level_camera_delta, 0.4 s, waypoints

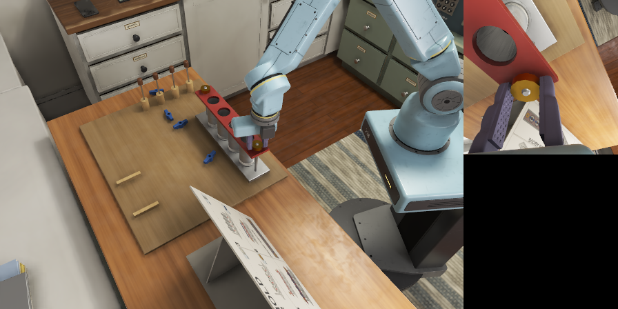R 67 706 636, 0 100 0, 98 0 19, 29. Camera 1703, -1 76 65, 100 2 0

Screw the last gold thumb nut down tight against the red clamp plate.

R496500488499605501491
